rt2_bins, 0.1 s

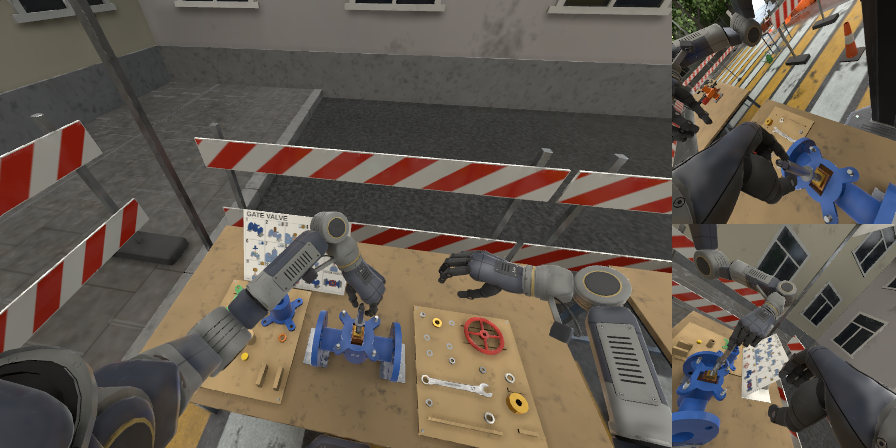R 476 -201 1124, 17 42 -89, 34 82 46, 40, tips 15 19 125, 21 74 126, 4 75 125, -12 75 122, -27 77 109. L 430 -1 1040, 0 1 -100, 47 88 1, 11, tips 15 -28 124, 16 -64 125, 7 -45 63, -10 -43 56, -22 -42 51. Base. Camera 115 12 1640, 70 12 -70, 17 -99 0

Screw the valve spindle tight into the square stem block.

0 128 128 128 128 128 128 148 128 128 128 128 128 128 128 128 128 128 128 128 128 128 128 128 128 128 128 129 168 222 128 128 128 128 128 128 128 128 132 128 129 131 129 129 131 128 128 128
